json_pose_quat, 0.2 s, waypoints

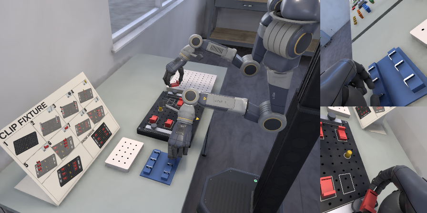R 494 -67 80, -1 0 -100, 74 68 -1, 40, tips 16 19 124, 23 74 125, 6 74 125, -10 42 56, -22 41 51. L 357 358 16, 0 12 -99, 0 -99 -12, 3, tips 18 -33 106, 18 -60 107, 6 -43 74, -10 -40 66, -21 -39 60. Base. Camera 196 962 709, 28 -76 -59, -94 -35 1
{"right": {"position": [0.494, -0.067, 0.080], "rotation": [0.003, -0.402, -0.916, 0.002], "gripper": 0.040, "thumb": [0.016, 0.019, 0.124], "index": [0.023, 0.074, 0.125], "middle": [0.006, 0.074, 0.125], "ring": [-0.010, 0.042, 0.056], "little": [-0.022, 0.041, 0.051]}, "left": {"position": [0.357, 0.358, 0.016], "rotation": [0.061, -0.998, 0.000, 0.000], "gripper": 0.003, "thumb": [0.018, -0.033, 0.106], "index": [0.018, -0.060, 0.107], "middle": [0.006, -0.043, 0.074], "ring": [-0.010, -0.040, 0.066], "little": [-0.021, -0.039, 0.060]}, "base": [0.000, 0.000, 0.000]}

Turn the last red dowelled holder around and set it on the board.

{"right": {"position": [0.491, -0.040, 0.079], "rotation": [0.004, -0.242, -0.970, 0.001], "gripper": 0.026, "thumb": [0.016, 0.040, 0.119], "index": [0.022, 0.064, 0.123], "middle": [0.006, 0.063, 0.122]}, "left": {"position": [0.357, 0.357, 0.017], "rotation": [0.060, -0.998, 0.001, 0.001], "gripper": 0.004, "little": [-0.021, -0.040, 0.060]}}
